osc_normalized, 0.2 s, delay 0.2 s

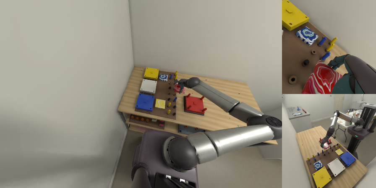R 588 -70 119, 1 0 -100, 100 1 1, 83, tips 15 -2 124, 24 95 126, 7 96 125, -10 41 59, -22 40 54. Base. Camera 11 167 800, 54 12 -83, 21 -98 0

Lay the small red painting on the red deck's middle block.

[-0.138, -0.269, -0.003, 0.003, -0.009, -0.021, -0.42, 0.000, 0.000, 0.000, 0.000, 0.000, 0.000, 0.000, 0.000, 0.000, 0.000, 0.000, 0.000, 0.000, 0.000, 0.000, 0.000, 0.000, 0.000]
